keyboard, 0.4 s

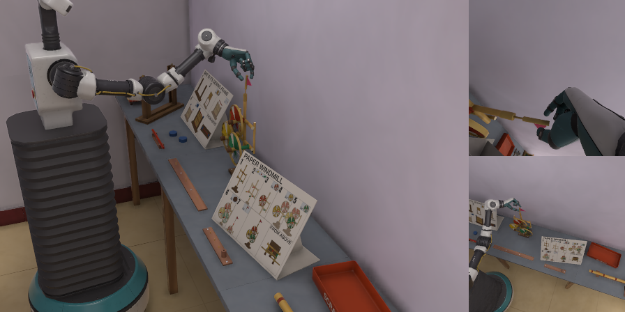R 51 687 1961, 30 59 -75, 95 -8 32, 13, tips 15 27 125, 15 66 125, 7 44 74, -10 40 66, -22 39 60. Base. Camera 1917, 0 47 88, 100 -1 0

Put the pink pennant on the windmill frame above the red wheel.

> r13
